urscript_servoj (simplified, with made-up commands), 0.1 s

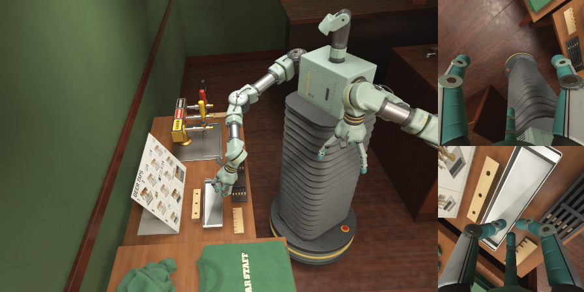R joints 77 3 -102 60 -142 87 70, 629 -30 94, 30 -17 -94, -82 46 -34, 20, tips 0 -18 147, 15 9 147, -15 9 147. L joints 128 71 -95 121 -117 140 -33, 334 360 450, 0 0 -100, 84 -54 0, 142, tips 0 82 147, 71 -41 147, -71 -41 147. Torso joints 431. Base. Camera 1059 855 1204, -34 -68 -65, -86 51 -8
right: servoj([1.3368, 0.0455, -1.7788, 1.0422, -2.4821, 1.5227, 1.2189])
right: rq_move(220)
right: set_thumb([0.000, -0.018, 0.147])
right: set_index([0.015, 0.009, 0.147])
right: set_middle([-0.015, 0.009, 0.147])
left: servoj([2.2353, 1.2396, -1.6627, 2.1200, -2.0397, 2.4518, -0.5677])
left: rq_move(0)
left: set_thumb([0.000, 0.082, 0.147])
left: set_index([0.071, -0.041, 0.147])
left: set_middle([-0.071, -0.041, 0.147])
set_torso([0.431])
set_base([0.000, 0.000, 0.0000])

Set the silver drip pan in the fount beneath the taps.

right: servoj([1.3145, 0.0344, -1.7796, 1.0152, -2.4881, 1.5028, 1.2208])
right: rq_move(219)
right: set_index([0.016, 0.009, 0.147])
right: set_middle([-0.016, 0.009, 0.147])
set_base([0.000, 0.000, -0.0002])
